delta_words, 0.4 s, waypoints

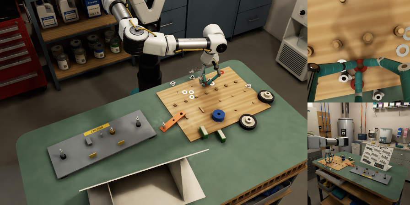R 246 1042 1108, 0 100 0, -96 0 28, 16, tips 0 -11 199, 15 8 199, -14 7 199. Base. Camera 1066, -2 73 68, 100 2 0

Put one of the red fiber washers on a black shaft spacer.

R left 30 up 73 near 23 tipaway 0 close 15t500506498i490495496m511494496 B500500500
